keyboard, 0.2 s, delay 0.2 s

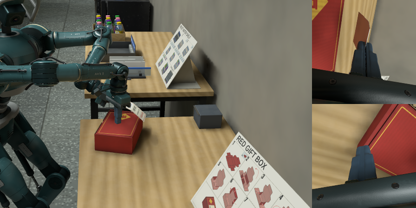R -122 743 1496, -1 100 -1, -60 1 80, 0. L -102 733 1648, 90 43 -8, 43 -90 -4, 0. Base. Camera 1682, 2 41 91, 100 -4 0

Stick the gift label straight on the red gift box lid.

L> a8 r1 s4 e1
